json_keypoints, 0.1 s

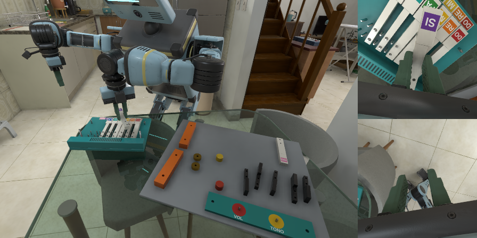R 419 -351 136, -1 0 -100, -47 -88 0, 32. L 475 41 91, 0 0 -100, -79 61 0, 16. Base. Camera 940 481 479, -77 -33 -55, -41 91 2
{"right": {"points": [419.9, -351.2, 256.3, 431.4, -328.6, 136.2, 406.9, -374.4, 136.4]}, "left": {"points": [475.3, 40.1, 211.4, 460.7, 51.8, 91.5, 489.3, 29.5, 91.3]}, "base": [0.0, 0.0, 0.000]}

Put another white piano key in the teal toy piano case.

{"right": {"points": [419.9, -351.3, 256.4, 431.5, -328.6, 136.3, 406.9, -374.4, 136.5]}, "left": {"points": [486.6, 6.9, 211.2, 476.0, 18.8, 91.3, 496.7, -3.4, 91.2]}, "base": [0.0, 0.1, 0.000]}
